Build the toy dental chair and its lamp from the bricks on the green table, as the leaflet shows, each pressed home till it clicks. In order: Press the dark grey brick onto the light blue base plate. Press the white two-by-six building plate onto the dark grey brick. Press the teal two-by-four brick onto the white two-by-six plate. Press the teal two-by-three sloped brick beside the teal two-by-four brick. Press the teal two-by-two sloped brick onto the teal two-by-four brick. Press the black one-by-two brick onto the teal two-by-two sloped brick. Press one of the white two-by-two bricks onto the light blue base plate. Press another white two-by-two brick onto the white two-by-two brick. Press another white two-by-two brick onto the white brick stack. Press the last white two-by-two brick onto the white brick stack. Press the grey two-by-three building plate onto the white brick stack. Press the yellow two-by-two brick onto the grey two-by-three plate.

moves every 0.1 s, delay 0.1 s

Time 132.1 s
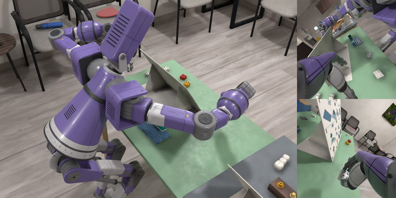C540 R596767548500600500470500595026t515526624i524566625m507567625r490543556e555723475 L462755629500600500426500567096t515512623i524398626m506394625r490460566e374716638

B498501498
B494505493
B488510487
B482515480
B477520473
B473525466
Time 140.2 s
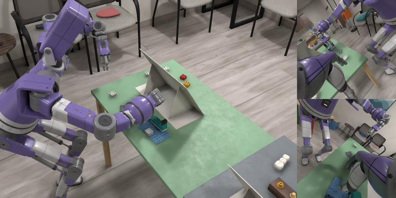C540 R487782550500600499438501579052t515513624i524580626m507580625r490541565e454732483 L431767654500600500470500595096t515512623i524398626m506394625r490460566e354716684

R470500544501498500500e506503518
R469501544e507501521
R470500544501498500500e507502524
R470500544e506503526
R470500545500499500500e506502530
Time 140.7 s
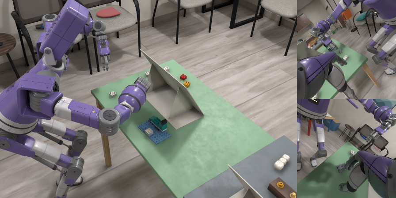C540 R470782575500600499436501577052t515513624i523580626m507580625r490540566e457733493 L431767654500600500470500595096t515512623i524398626m506394625r490460566e355716684

R471500543500498500500e505502532
R470500543501498500500e504502534
R471501542e502501534
R474501538501499500500e500501533
R478502531e499501528 Le499503500
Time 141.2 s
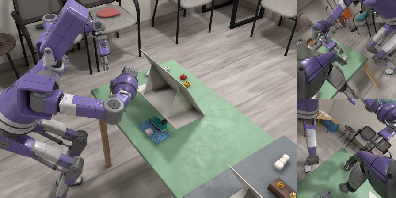C540 R454782599500600499434501575052t515513624i523580626m507580625r490540566e460734512 L431767654500600500470500595096t515512623i524398626m506394625r490460566e355716684

R485505522501499500500
R492506513
R496505505
hold
R500501500
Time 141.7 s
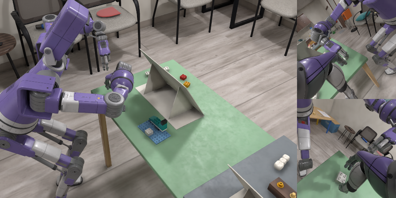C540 R446784610500600500433500574052t515513624i523580626m507580625r490540566e459735521 L431767654500600500470500595096t515512623i524398626m506394625r490460566e354716684

hold
hold
hold
R501507499t500505500i500495500m500495500
R501513499
R501514499t500505500i500495500
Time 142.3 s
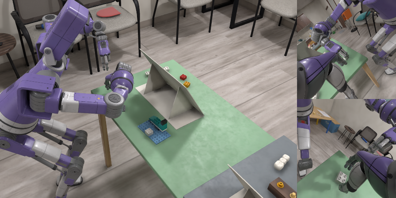C540 R446786610500600500433500574050t515514624i523579626m507579625r490540566e459736521 L431767654500600500470500595096t515512623i524398626m506394625r490460566e354716684

R500511499t500504500i500494500m500496500
R500506500t500504500m500496500
Rt499504500i500494500m500496500
Rt499504500i500494500m500496500
Rt500504500i500494500m500496501
